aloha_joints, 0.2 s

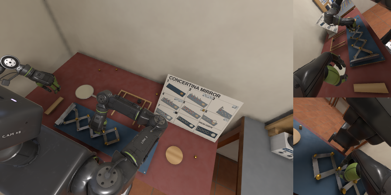R joints 65 14 -84 106 106 -95 -87, 235 0 62, -3 0 -100, -100 0 3, 3, tips 15 33 125, 16 58 125, 7 44 68, -10 41 60, -22 40 54. L joints 87 104 -89 121 121 -66 -59, 294 360 160, 1 0 -100, -35 94 -1, 22, tips 15 -29 124, 24 -65 125, 6 -66 125, -10 -40 66, -22 -39 60. Torso joints 453. Base. Camera 77 -300 838, 52 18 -84, 41 -91 6
[1.524, 1.807, -1.553, 2.120, 2.108, -1.159, -1.030, 0.22, 0.015, -0.029, 0.124, 0.024, -0.065, 0.125, 0.006, -0.066, 0.125, -0.010, -0.040, 0.066, -0.022, -0.039, 0.060, 1.135, 0.251, -1.469, 1.856, 1.844, -1.656, -1.517, 0.03, 0.015, 0.033, 0.125, 0.016, 0.058, 0.125, 0.007, 0.044, 0.068, -0.010, 0.041, 0.060, -0.022, 0.040, 0.054, 0.453, 0.000, 0.000, 0.000]

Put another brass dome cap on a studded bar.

[1.524, 1.808, -1.553, 2.121, 2.108, -1.159, -1.030, 0.22, 0.015, -0.028, 0.124, 0.024, -0.065, 0.125, 0.006, -0.066, 0.125, -0.010, -0.040, 0.066, -0.021, -0.039, 0.060, 1.135, 0.254, -1.468, 1.861, 1.844, -1.654, -1.514, 0.00, 0.016, 0.039, 0.123, 0.017, 0.054, 0.124, 0.007, 0.044, 0.068, -0.011, 0.041, 0.060, -0.021, 0.040, 0.053, 0.453, 0.000, 0.000, 0.000]
